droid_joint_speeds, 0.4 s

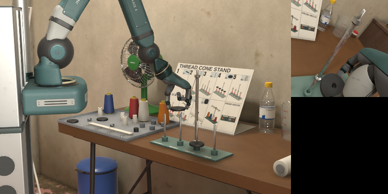R joints -8 20 139 -17 18, 489 88 911, 2 19 -98, 99 -10 0, 34, tips 15 11 125, 15 76 126, 6 44 68. Torso joints 643. Base. Camera 114 -1384 1233, 17 97 -19, 99 -17 0

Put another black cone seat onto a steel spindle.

[0.33, 0.24, -0.50, 0.25, 0.02, 0.80, 0.000, 0.000, 0.000, 0.000, 0.000, 0.000, 0.000, 0.000, 0.000, 0.000, 0.000, 0.000, 0.000]
